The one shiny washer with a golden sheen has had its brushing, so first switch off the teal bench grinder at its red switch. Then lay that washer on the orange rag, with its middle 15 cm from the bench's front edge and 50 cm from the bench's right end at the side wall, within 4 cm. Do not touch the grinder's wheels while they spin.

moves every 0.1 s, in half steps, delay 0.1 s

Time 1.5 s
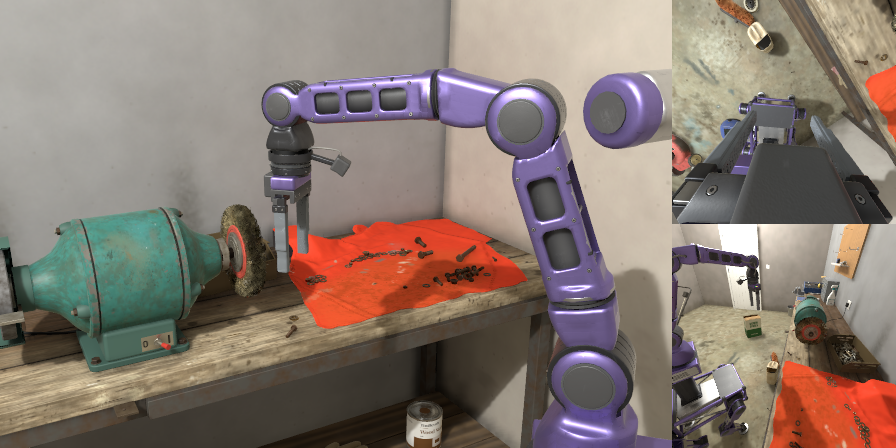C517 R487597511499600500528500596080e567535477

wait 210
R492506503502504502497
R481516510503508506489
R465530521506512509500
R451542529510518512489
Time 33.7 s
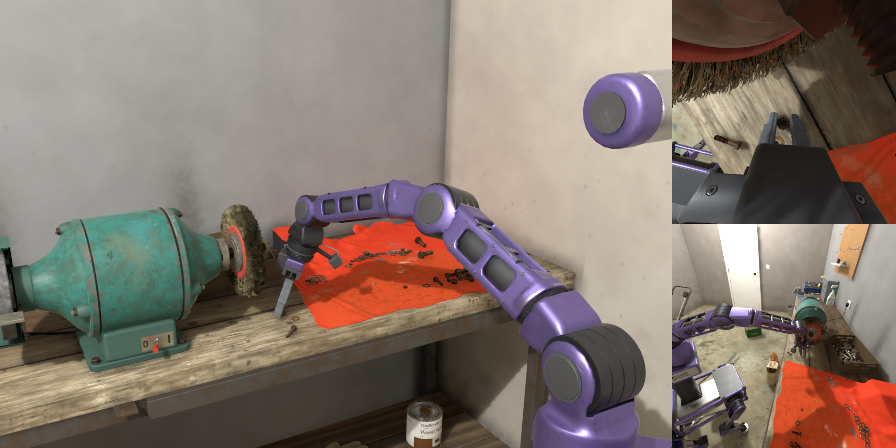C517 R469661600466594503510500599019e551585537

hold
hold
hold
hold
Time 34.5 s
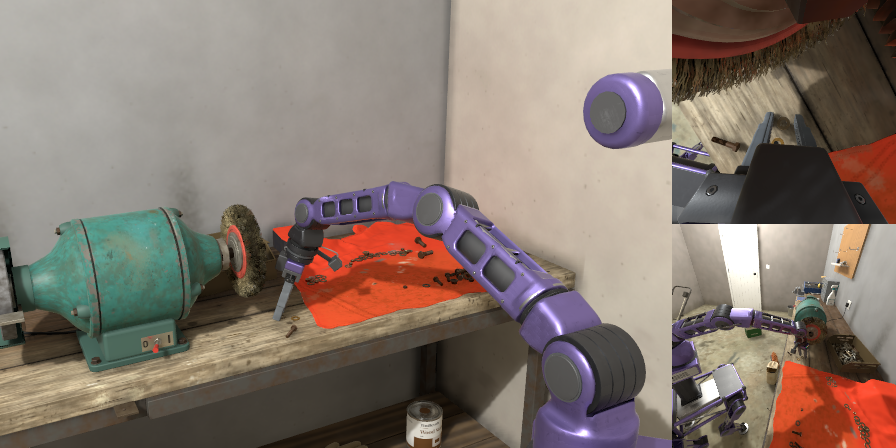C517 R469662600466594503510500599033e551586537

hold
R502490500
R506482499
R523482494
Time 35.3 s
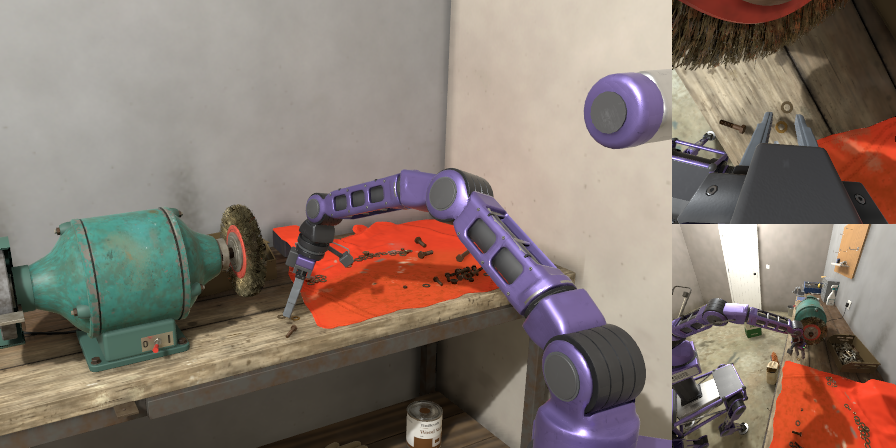C517 R476659599466594504510500599033e557578536

R506514499
hold
hold
hold
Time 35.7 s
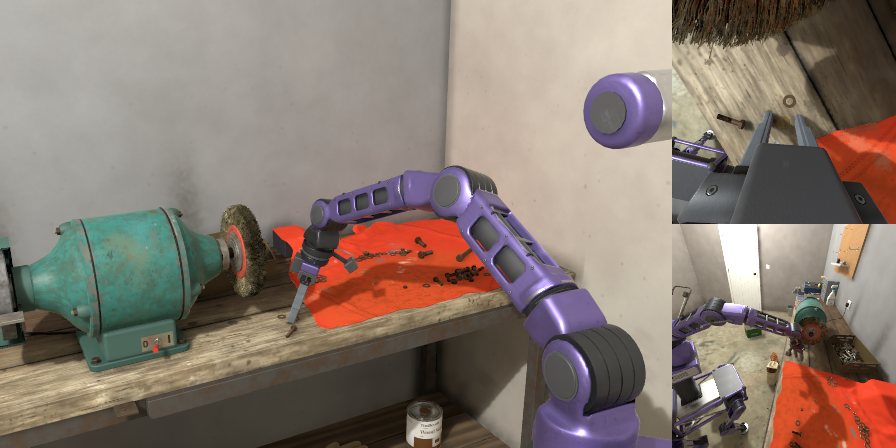C517 R477662598466594504510500599033e558577536

hold
hold
hold
hold
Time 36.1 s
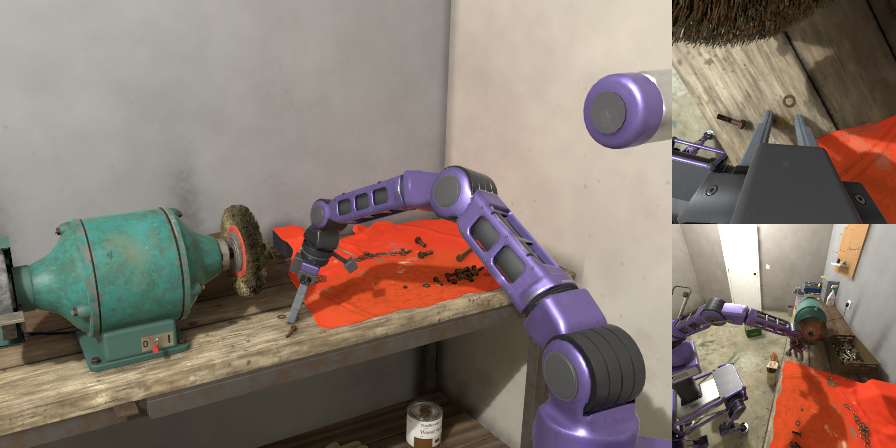C517 R477662598466594504510500599033e558577536

hold
hold
hold
hold
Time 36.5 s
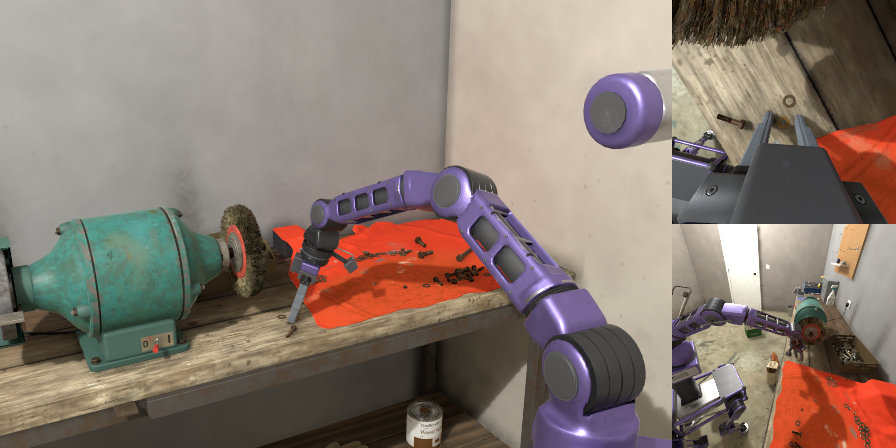C517 R477662598466594504510500599033e558577536

R500504500500500500484
hold
hold
R500504500500500500496
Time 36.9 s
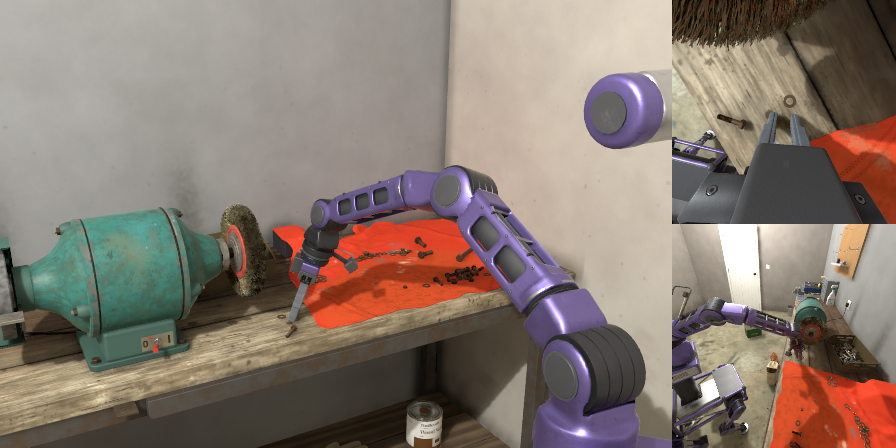C517 R477662598466594504510500599019e558577536

hold
hold
hold
hold
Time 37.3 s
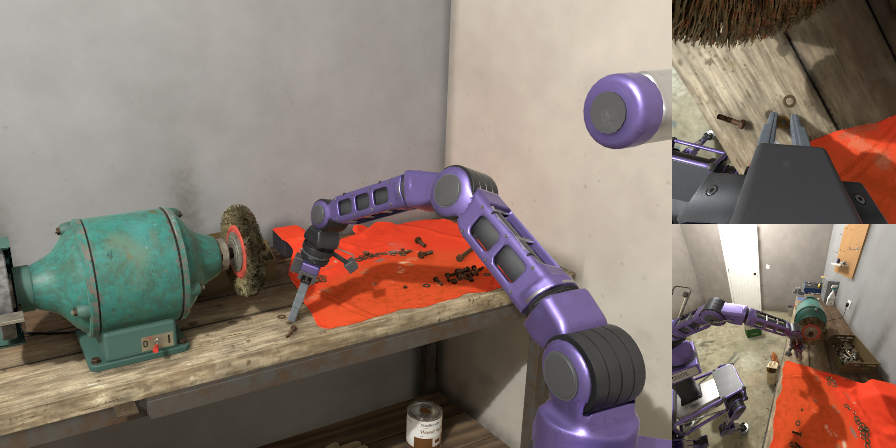C517 R477662598465594504510500599019e559577536

hold
R500496500
R500488500
R504474499
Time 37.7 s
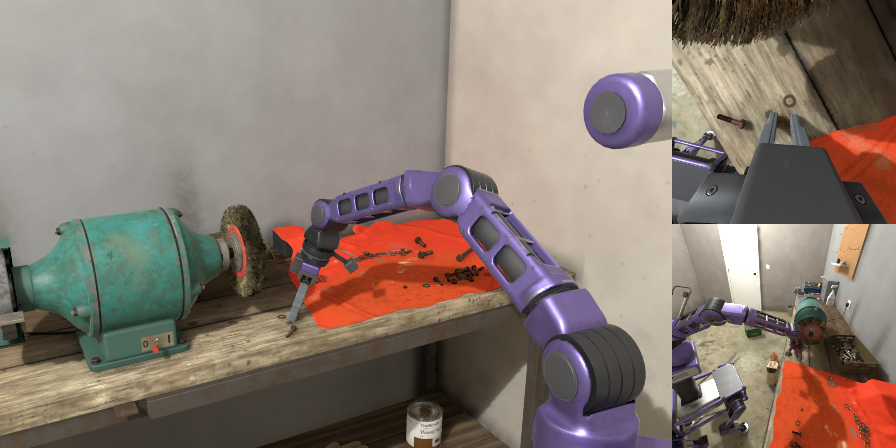C517 R477662598466594504510500599019e559577536

R508466499
R510470500
R506482499
R504492499
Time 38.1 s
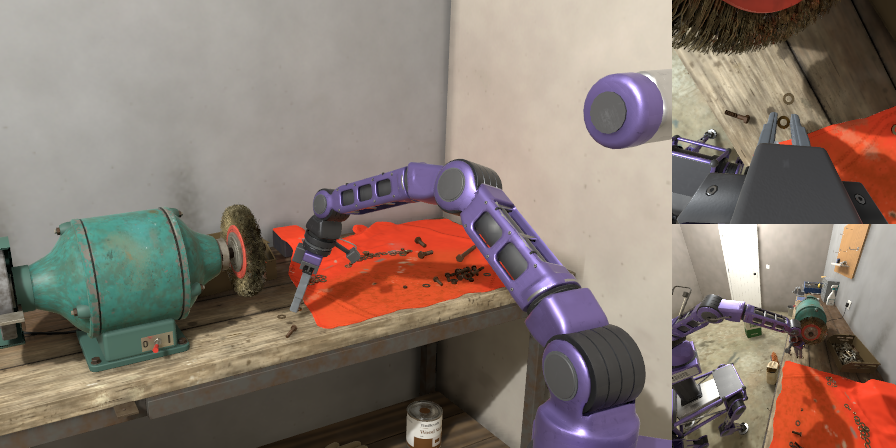C517 R479656598466594504510500599019e560574535

hold
hold
hold
hold
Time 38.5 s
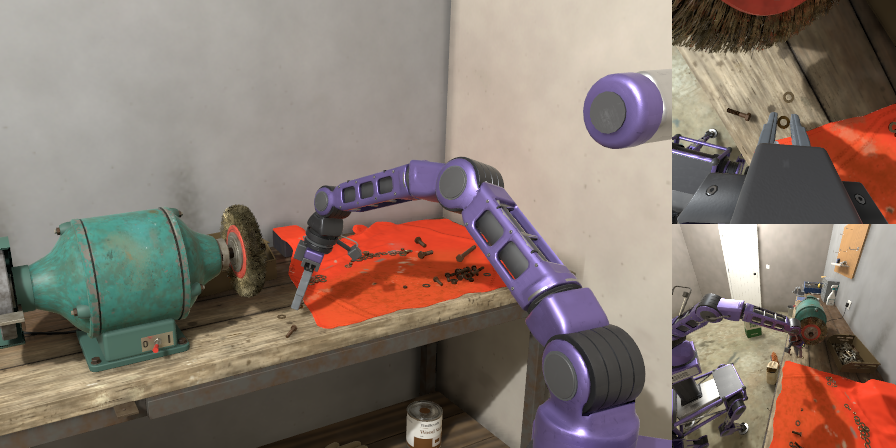C517 R479655598466594504510500599019e560573535

hold
hold
hold
hold
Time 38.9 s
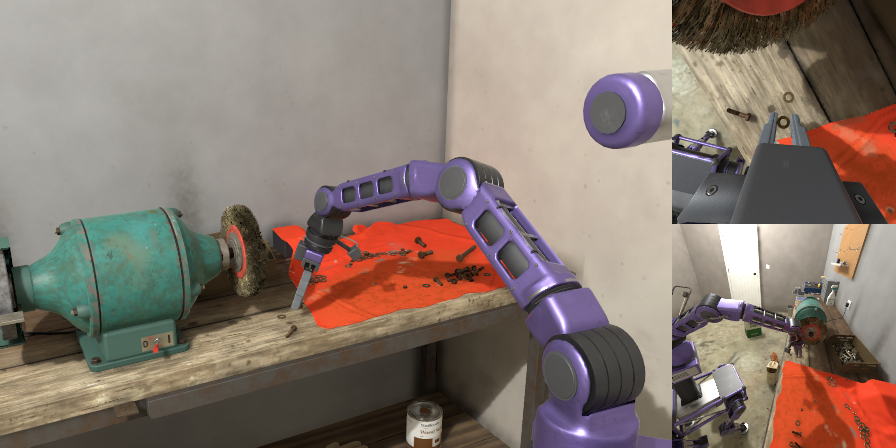C517 R479655598466594504510500599019e560573535

hold
hold
hold
hold
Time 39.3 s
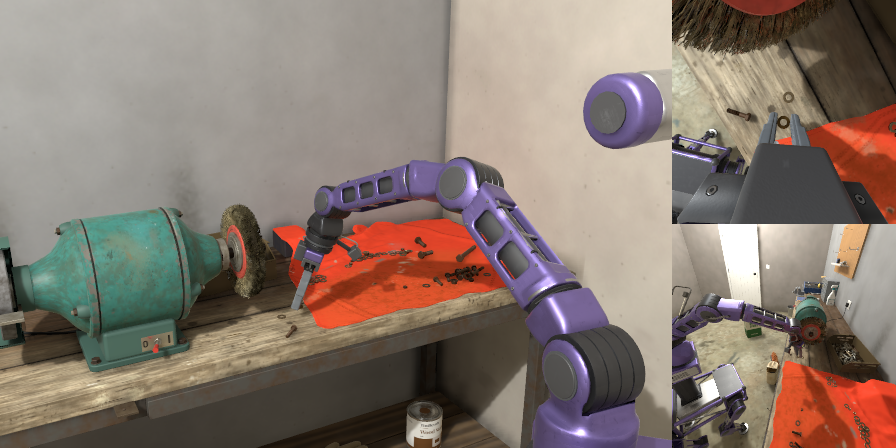C517 R479655598466594504510500599019e560573535

hold
hold
hold
R510496508
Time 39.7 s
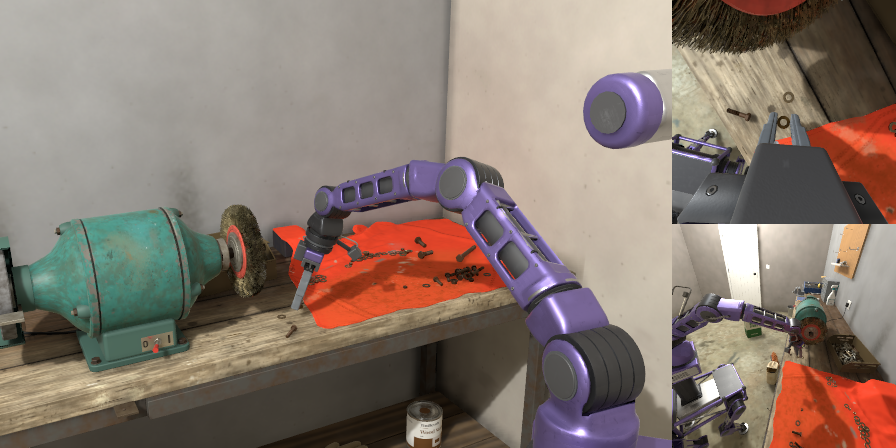C517 R479655598466594504510500599019e560573535

R522490520500502500500e516504509
R541486537500504500500e525504514
R560486552500506500500e529504515
R575488564500514500500e532504517
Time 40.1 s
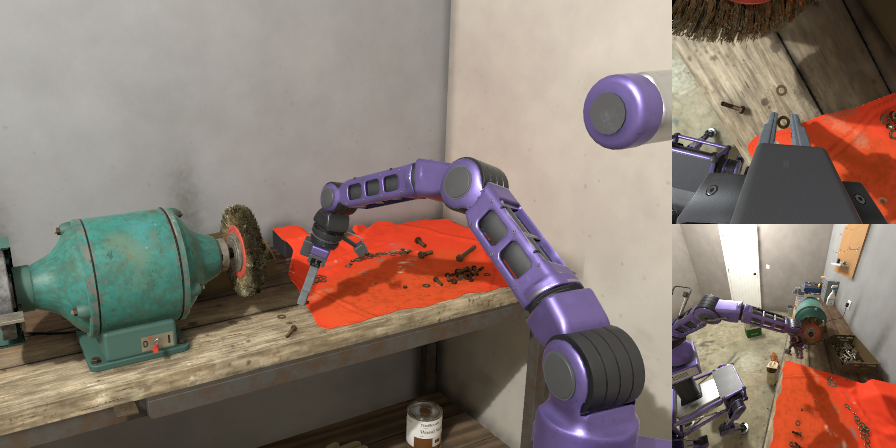C517 R484653602466594504512500599019e563574536

R580494571500520500500e534510518
R583496574500524500500
R585500574500526498500
R582500572500526498500
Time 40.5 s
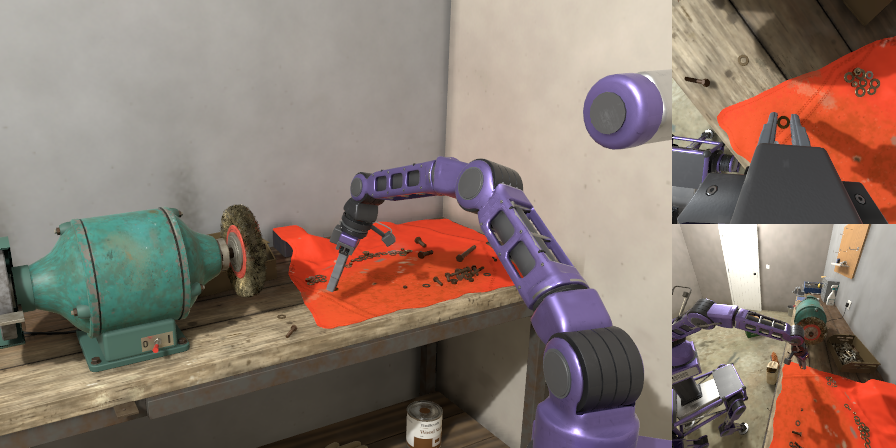C517 R499651615466594508522500597019e571576540

R582502572502528500500
R580504571502526500500
R575508566500524500500
R553524547500518500500
